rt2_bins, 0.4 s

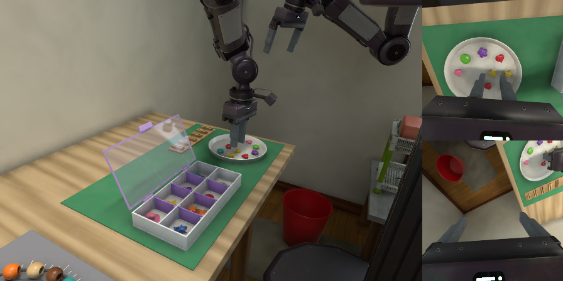R 377 -73 1066, 26 -4 -96, 25 97 2, 110. L 358 178 826, 0 0 -100, 1 100 0, 29. Camera -18 819 1169, 54 -73 -42, -79 -61 3

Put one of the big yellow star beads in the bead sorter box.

0 128 128 128 128 128 128 0 128 127 110 128 128 126 187
